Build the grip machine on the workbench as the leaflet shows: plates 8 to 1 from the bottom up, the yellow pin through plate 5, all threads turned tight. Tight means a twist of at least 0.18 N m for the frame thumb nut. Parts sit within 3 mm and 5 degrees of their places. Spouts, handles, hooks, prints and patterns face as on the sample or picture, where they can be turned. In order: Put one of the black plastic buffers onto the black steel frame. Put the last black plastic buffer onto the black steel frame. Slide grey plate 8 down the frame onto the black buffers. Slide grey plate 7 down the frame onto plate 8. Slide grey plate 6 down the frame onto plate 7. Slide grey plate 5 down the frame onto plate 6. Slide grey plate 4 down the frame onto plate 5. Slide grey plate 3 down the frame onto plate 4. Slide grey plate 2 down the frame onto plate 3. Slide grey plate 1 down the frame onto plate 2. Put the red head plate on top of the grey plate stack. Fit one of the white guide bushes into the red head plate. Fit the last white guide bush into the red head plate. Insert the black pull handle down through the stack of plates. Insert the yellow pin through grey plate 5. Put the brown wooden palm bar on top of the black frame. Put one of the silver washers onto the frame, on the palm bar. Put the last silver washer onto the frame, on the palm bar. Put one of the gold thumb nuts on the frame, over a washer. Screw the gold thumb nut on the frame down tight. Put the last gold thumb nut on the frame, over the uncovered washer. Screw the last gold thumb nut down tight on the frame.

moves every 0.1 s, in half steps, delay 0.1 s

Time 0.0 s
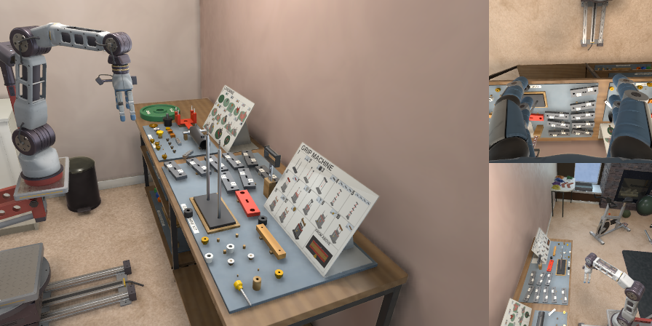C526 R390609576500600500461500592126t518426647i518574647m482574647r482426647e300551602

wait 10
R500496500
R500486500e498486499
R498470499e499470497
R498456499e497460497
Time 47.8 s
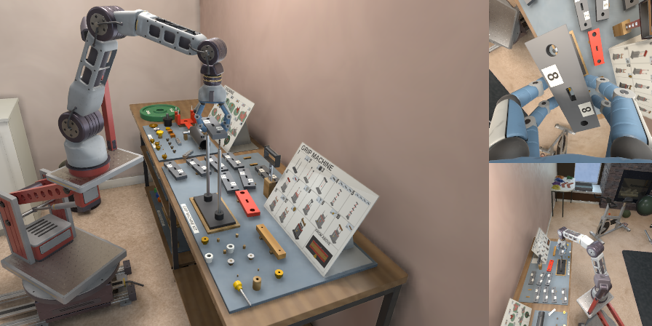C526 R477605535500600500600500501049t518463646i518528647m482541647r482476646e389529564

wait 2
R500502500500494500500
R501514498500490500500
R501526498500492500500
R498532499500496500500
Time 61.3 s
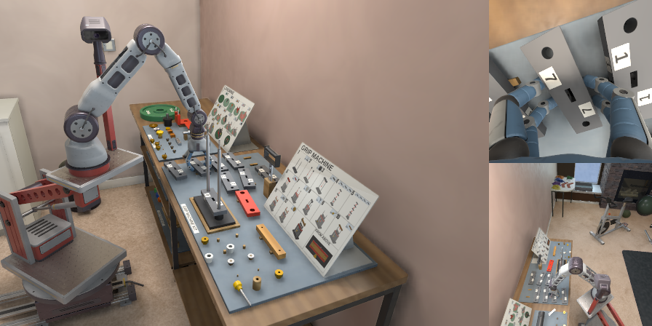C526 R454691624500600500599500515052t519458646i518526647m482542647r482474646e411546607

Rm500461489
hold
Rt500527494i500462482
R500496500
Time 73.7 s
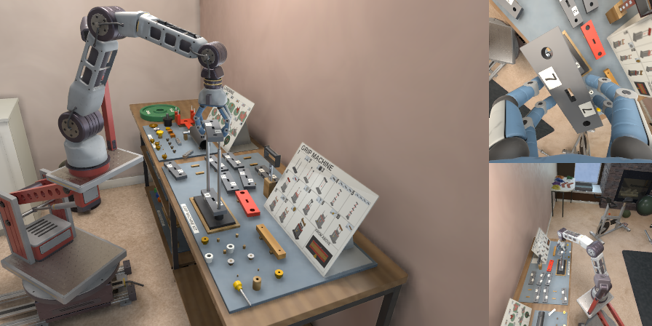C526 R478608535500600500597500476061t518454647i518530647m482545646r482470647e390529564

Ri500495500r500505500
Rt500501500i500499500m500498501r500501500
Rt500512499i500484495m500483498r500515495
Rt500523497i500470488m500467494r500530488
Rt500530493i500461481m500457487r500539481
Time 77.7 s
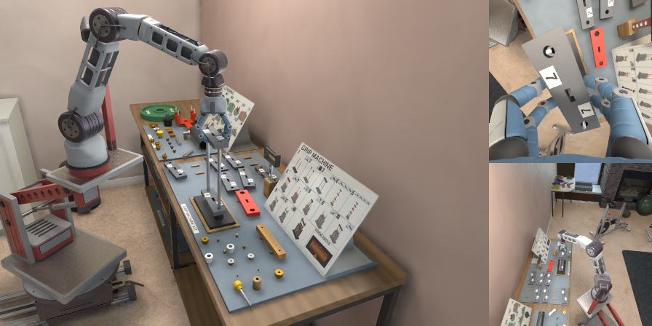C526 R478615535500600500600500504050t518460646i518526646m482540646r482474646e391530564

R499524502
R499522502
R500520500
R498510499
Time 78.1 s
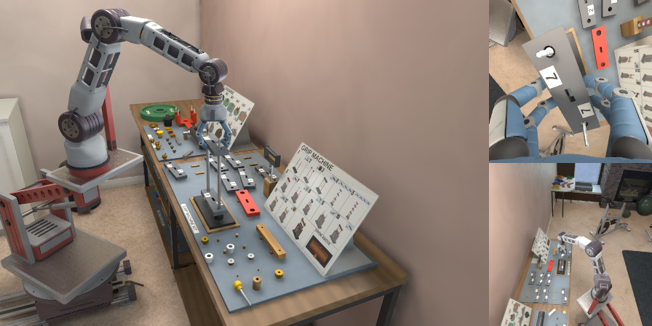C526 R478621535500600500600500504050t518460646i518526646m482540646r482474646e393531563

hold
hold
hold
R500512500
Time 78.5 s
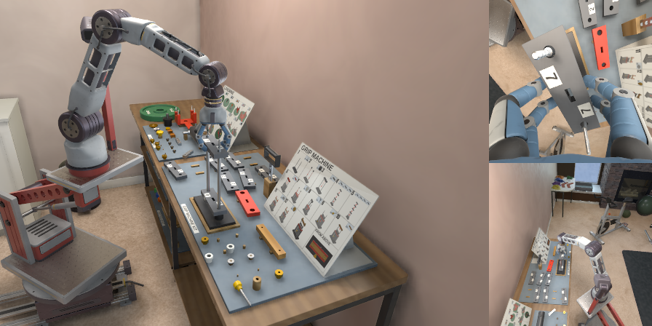C526 R478624535500600500600500504050t518460646i518526646m482540646r482474646e393531563

R500534500
R500556500
R499566502
R499572502
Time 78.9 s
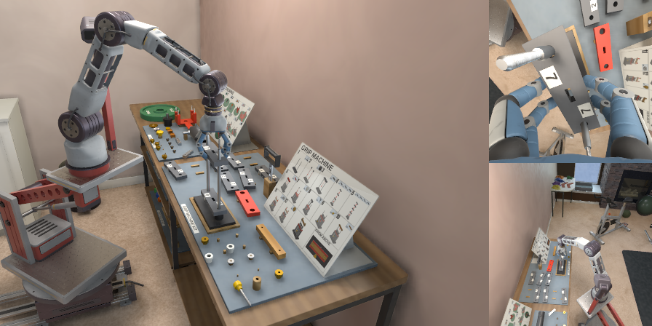C526 R478633535500600500600500504050t518460646i518526646m482540646r482474646e396532562

R500574500
R500574500
R498574499
R497572501
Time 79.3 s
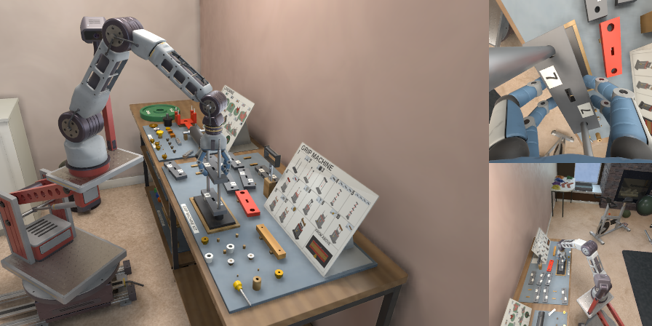C526 R478650535500600500600500504050t518460646i518526646m482539646r482474646e402536560

R500572500
R500572500
R500570500
R497556501
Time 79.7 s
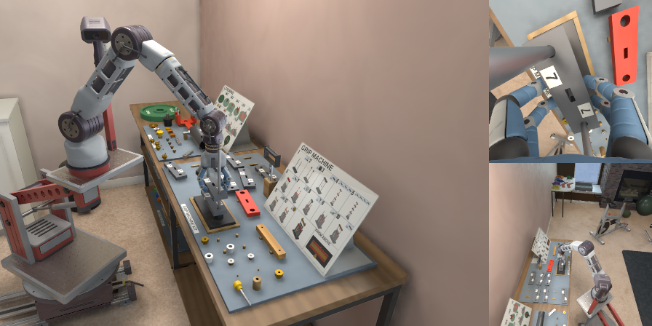C526 R478665535500600500600500504050t518460646i518526646m482539646r482474646e409542558

R500542500
R500524500
R500514500
R499502502
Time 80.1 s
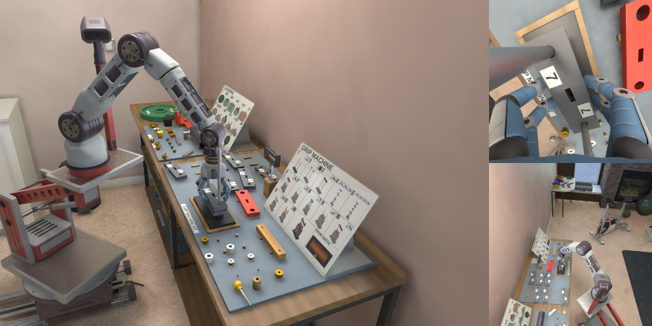C526 R478676535500600500600500504050t518460646i518526646m482539646r482474646e414547556

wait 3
R498502499t500513498i500480493m500480496r500521493
Rt500499500i500499500m500499500r500501500
Ri500501500m500501500r500499500
R500500500
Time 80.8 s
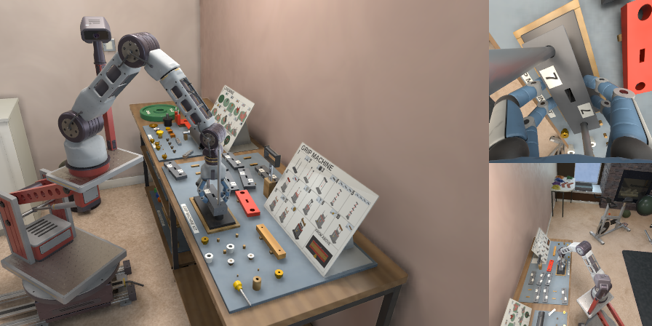C526 R478677535500600500600500504051t518459646i518527646m482540646r482473646e415548556

Rt500499500
Ri500500499m500501500r500500499
Rt500496500i500504500m500504500r500496500
Rt500495500i500510500m500505500r500490500
Rt500497500i500513500m500504500r500487500
Rt500500501i500511500m500501500r500490500
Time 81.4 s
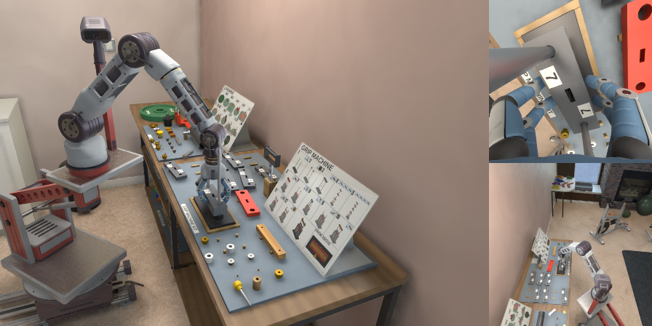C526 R478677535500600500600500504061t518455646i518531646m482545646r482468646e415548556

Rt500502500m500498500
Rt500503500m500497500
Rt500503500m500497500
Rt500503500m500497500
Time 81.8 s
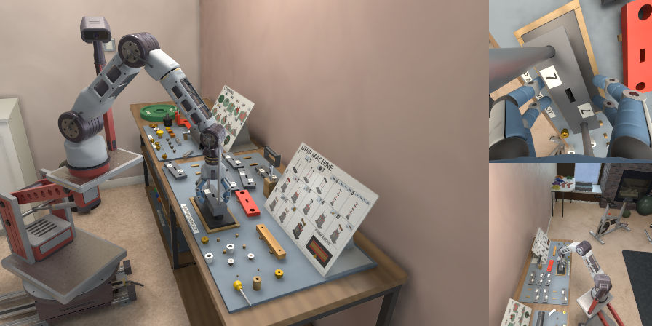C526 R478677535500600500600500504070t518456646i518542646m482544646r482458646e415548556

hold
R500490500
R500468500
R517450506
R546440520
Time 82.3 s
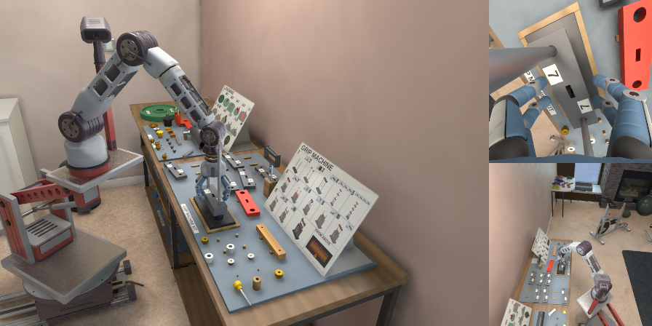C526 R478673535500600500600500504069t518458646i518542646m482542646r482458646e414546556

R566448540t500497500i500504500m500503500r500496500
R569462561
R554482583t500497500
R528496601m500502500
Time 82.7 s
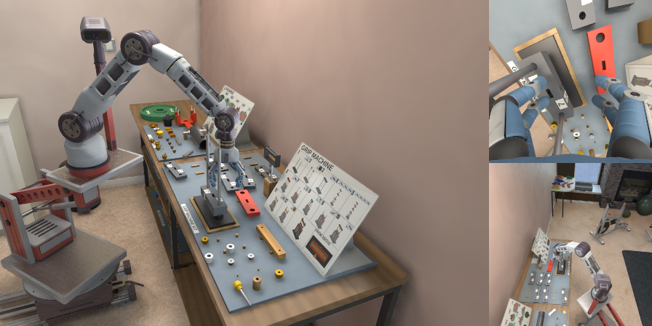C526 R491663545500600500600500504074t518455646i518545646m482544646r482455646e415547562

R509506611
R501512614
R501512614
R500510613
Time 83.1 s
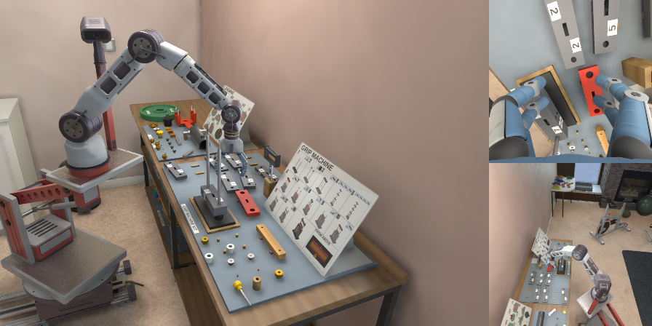C526 R493665568500600499600500504075t518455646i518546646m482545646r482455646e417547572

R500510613
R501510614
R502510612502502501500
R502510612
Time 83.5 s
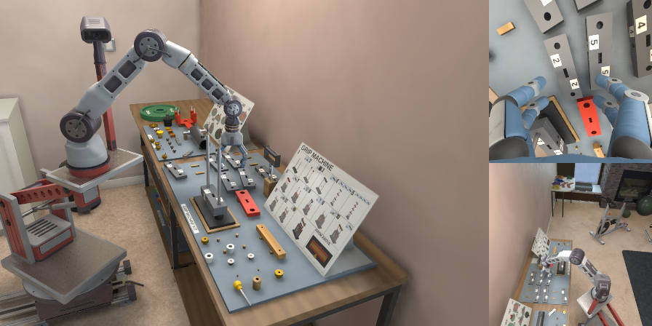C526 R494667591500600499600500504075t518455646i518546646m482545646r482455646e418547584

R501512614
R501510614
R500510611
R500510611
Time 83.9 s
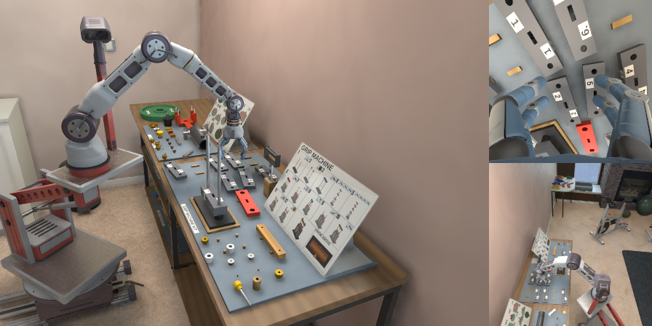C526 R494669615499600500600501503075t518455646i518546646m482545646r482455646e420551596

R500512611
R501514610
R502520589501502498500
R501534554
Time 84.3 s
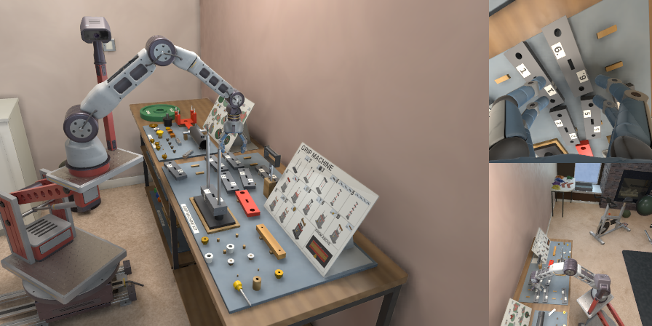C526 R494671638500600500600500503075t518455646i518546646m482545646r482455646e421556608

R501532524
R500518506
hold
hold
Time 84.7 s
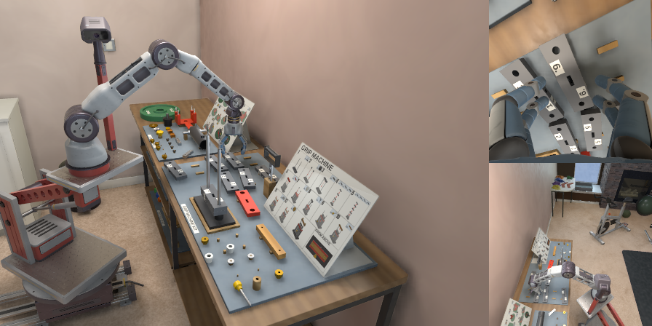C526 R494676643500600500600500502075t518455646i518546646m482545646r482455646e423560613

hold
R500514500
R500528500
R500542500
R500544500
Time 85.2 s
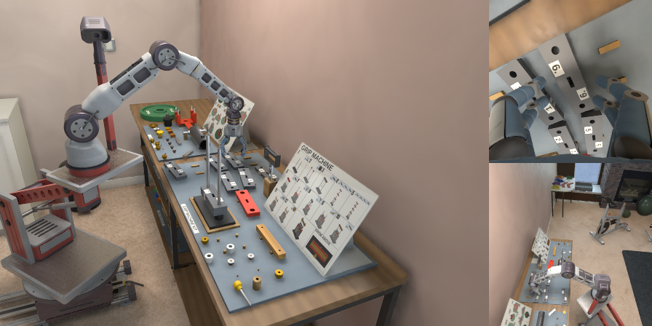C526 R494679643500600500600500502075t518455646i518546646m482545646r482455646e424562613

R500540500
R500530500
R500524500
R501522498
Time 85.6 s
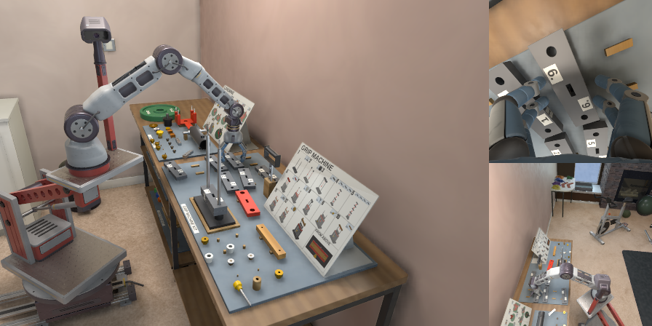C526 R494687643500600500600500502075t518455646i518546646m482545646r482455646e426566614

R500514500
hold
hold
Rt500502500i500498500m500498500r500502500
